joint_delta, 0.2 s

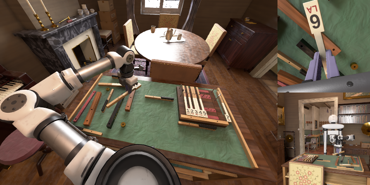R joints -66 99 81 117 78 94 -6, 666 52 138, 0 1 -100, -71 -70 -1, 12. Torso joints 625. Base. Head -1 47. Camera 249 -1 575, 68 -1 -74, -2 -100 0

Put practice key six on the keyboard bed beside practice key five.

R569495494516498500590488 B500500500 E501499
